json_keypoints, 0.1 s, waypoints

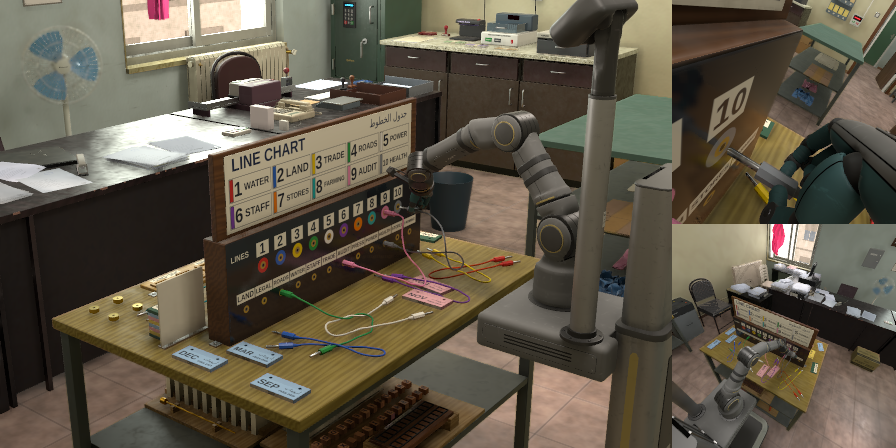R 578 -167 156, 37 0 -93, 1 -100 0, 2, tips 14 29 89, 15 49 92, 6 38 53. Base. Camera -739 1845 942, 59 -74 -32, -79 -62 -1
{"arm": {"points": [534.1, -167.3, 267.2, 578.4, -155.8, 155.8, 578.5, -177.9, 155.7], "thumb": [14.4, 28.6, 89.4], "index": [15.4, 48.9, 91.6], "middle": [5.7, 37.6, 52.8]}, "base": [0.0, 0.0, 0.000]}

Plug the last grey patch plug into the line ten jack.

{"arm": {"points": [543.3, -166.0, 266.9, 587.7, -155.5, 155.5, 587.9, -175.5, 155.5], "thumb": [19.3, 52.7, 73.3], "index": [22.4, 23.9, 69.7], "middle": [5.7, 37.1, 53.4]}, "base": [0.0, -0.7, 0.000]}
